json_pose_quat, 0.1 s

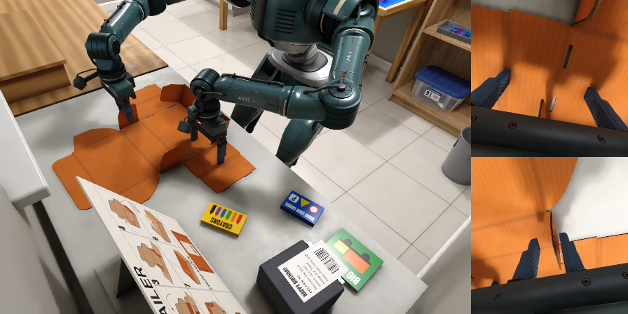R 580 -105 57, -7 2 -100, -2 -100 -2, 31. L 463 122 15, 1 0 -100, -1 -100 0, 110. Base. Camera 861 638 653, -49 -49 -72, -74 67 5
{"right": {"position": [0.580, -0.105, 0.057], "rotation": [0.009, -0.999, 0.008, 0.034], "gripper": 0.031}, "left": {"position": [0.463, 0.122, 0.015], "rotation": [0.000, 1.000, -0.005, 0.004], "gripper": 0.110}, "base": [0.000, 0.000, 0.000]}

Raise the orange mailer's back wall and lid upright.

{"right": {"position": [0.584, -0.114, 0.054], "rotation": [0.008, -0.999, 0.008, 0.042], "gripper": 0.000}, "left": {"position": [0.463, 0.122, 0.002], "rotation": [0.002, 1.000, -0.005, 0.002]}}
